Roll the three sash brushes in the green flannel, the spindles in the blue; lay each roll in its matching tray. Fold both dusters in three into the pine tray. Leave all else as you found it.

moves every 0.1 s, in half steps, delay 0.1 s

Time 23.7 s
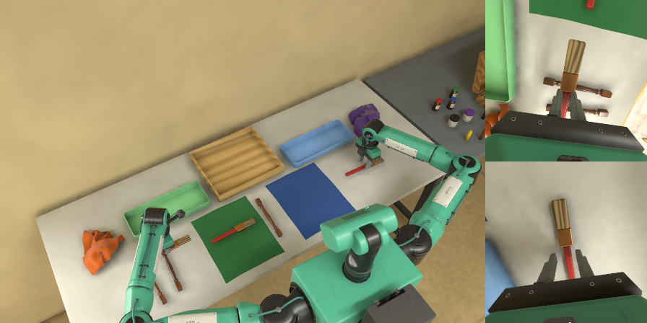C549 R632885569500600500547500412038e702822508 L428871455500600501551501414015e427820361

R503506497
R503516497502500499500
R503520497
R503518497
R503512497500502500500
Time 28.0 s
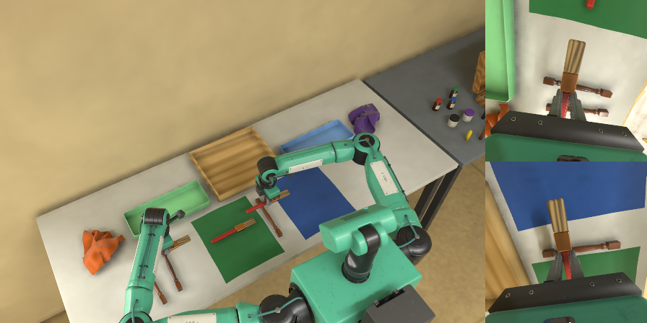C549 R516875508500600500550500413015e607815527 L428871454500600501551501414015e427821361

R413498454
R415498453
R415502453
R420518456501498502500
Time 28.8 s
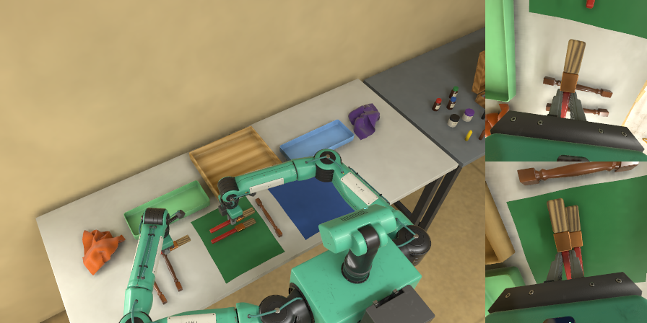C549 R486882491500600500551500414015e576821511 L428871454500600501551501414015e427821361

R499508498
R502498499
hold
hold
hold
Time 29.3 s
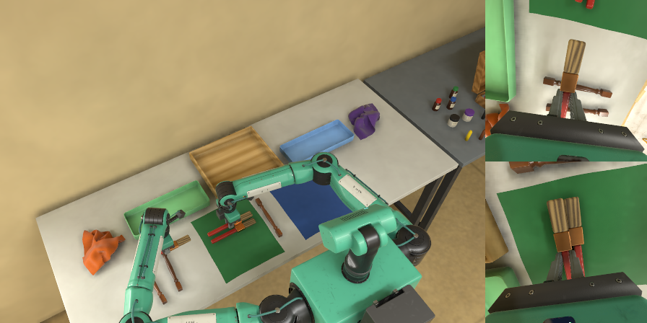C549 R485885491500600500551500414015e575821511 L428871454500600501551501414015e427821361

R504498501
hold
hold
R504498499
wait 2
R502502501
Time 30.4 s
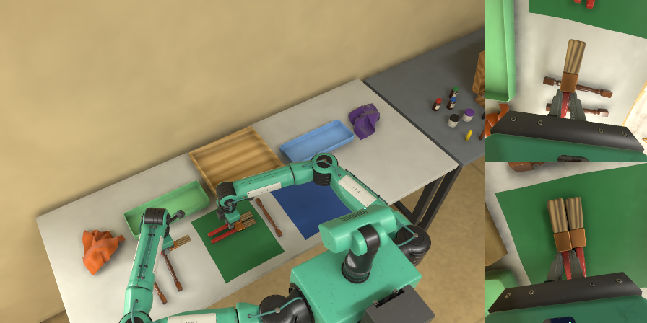C549 R485887492500600500551500414015e576822511 L428871454500600501551501414015e427821361

hold
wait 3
R504500499
R504502499
R502504499
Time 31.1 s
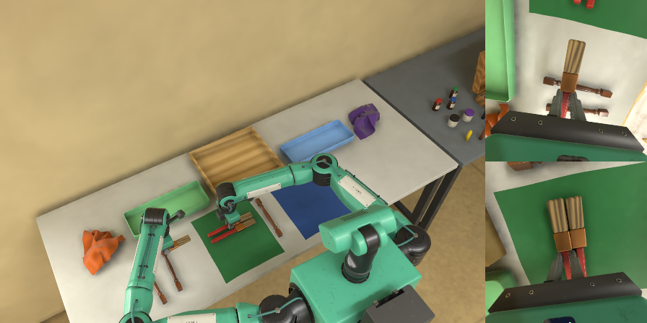C549 R485888492500600500551500414015e576823511 L428871454500600501551501414015e427821361

R502504499
hold
R504502499
R504502499
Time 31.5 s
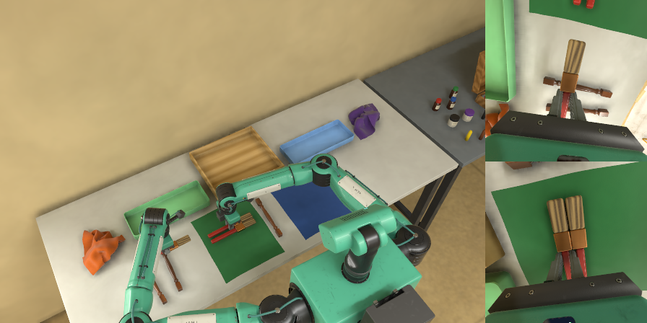C549 R485889492500600500551500414015e575823511 L428871454500600501551501414015e427821361

R502504499
R502504499
R504498499
hold
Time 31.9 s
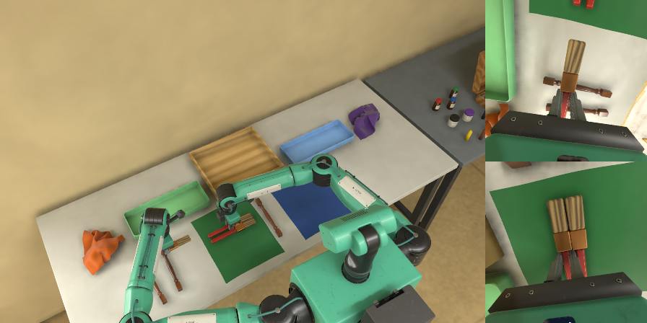C549 R485889492500600500551500414015e576824511 L428871454500600501551501414015e427821361

R502498499
hold
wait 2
R502498499500500500510
R502498499500500500504
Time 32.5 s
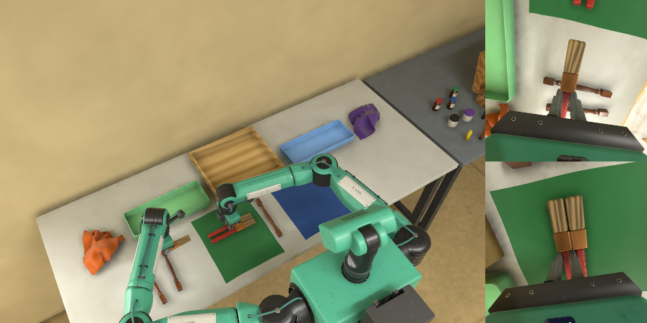C549 R485889492500600500551500414020e575824511 L428871454500600501551501414015e427821361

hold
hold
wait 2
R504486499
R504474499
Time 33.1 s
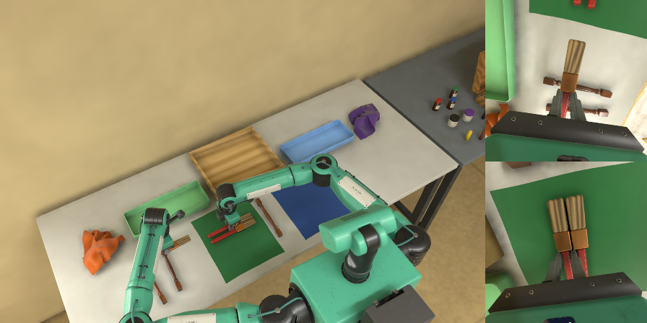C549 R485888492500600500551500414019e575823511 L428871454500600501551501414015e427821361

R502468499
R502470499
R502480499
hold
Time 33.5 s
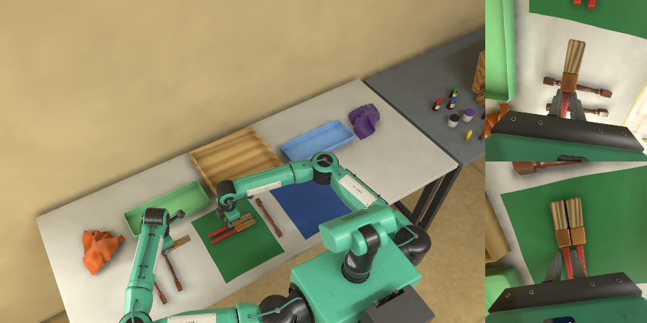C549 R485883492500600500551500414019e576820511 L428871454500600501551501414015e427821361

hold
R506480500 L519498509
R511462503500500500503 L540500521
R531454518 L562502533
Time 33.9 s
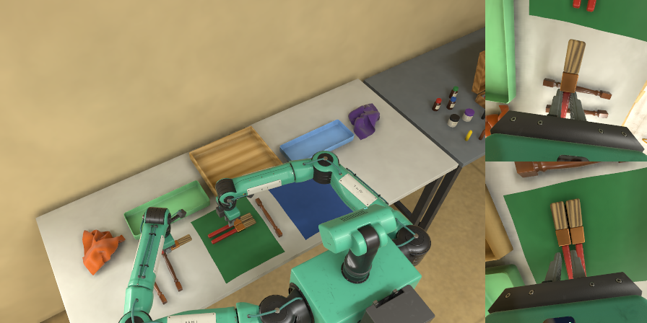C549 R486878492500600500551500414022e577818512 L433871457500600501551501414015e427821363

R552460532500500500504 L578502543
R566474545 L585502547
R574490551500500500504 L586502549e501496571
R575496552 L585504547e505494572
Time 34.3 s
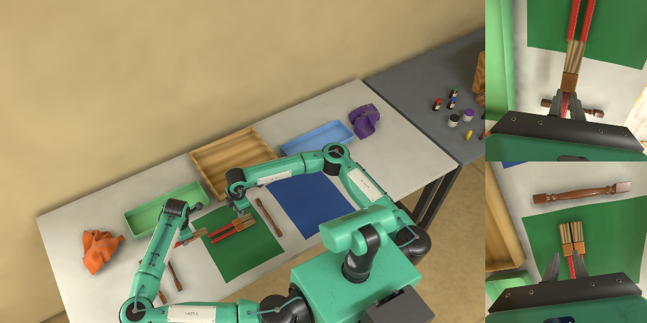C549 R498874501500600501551501414030e589815519 L448872466500600500551501414015e426821375

R574498551499500498504 L585504547e506498575
R575498548 L585504545
R574494551500500500504 L584500548
R576500550 L585506547e519498584
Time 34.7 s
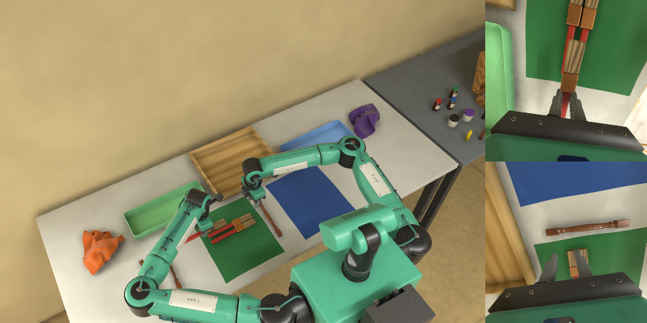C549 R515874513500600501551501414038e605814526 L468874478500600500551500414015e428821391

R575498552498500501504 L584506548
R576496550 L580518544498500501500
R571494547e567492513 L573528540
R558498539e553494509 L554538527
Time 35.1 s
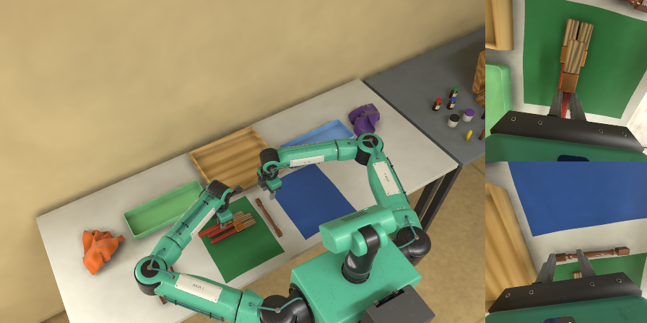C549 R528873523499600500551500414042e621815530 L482878486499600499551500414015e433821408

R544498528 L532536515
R522500512 L514524504
R507498502501500498503 L504506501
hold
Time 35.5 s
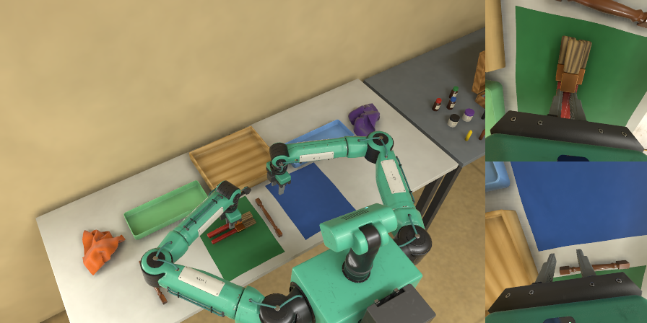C549 R534873527500600500551500414045e627815531 L486883489500600500551500414015e434823412

R501498498500500500500
R502498499
hold
hold
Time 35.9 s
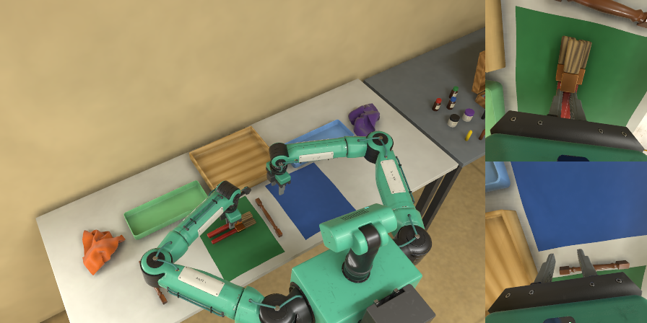C549 R534873527500600500551500414045e627815531 L486883489500600500551500414015e434823412

hold
hold
hold
R501500498 L499498498
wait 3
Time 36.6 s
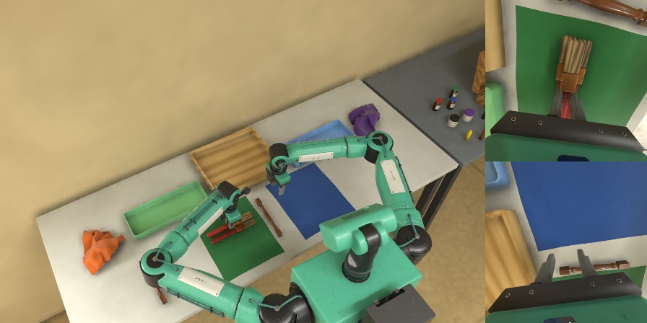C549 R534873527500600500551500414045e627815531 L486883488500600500551500414015e434823411

L506502498
L508508498
L510510497
L508508498
L506504498
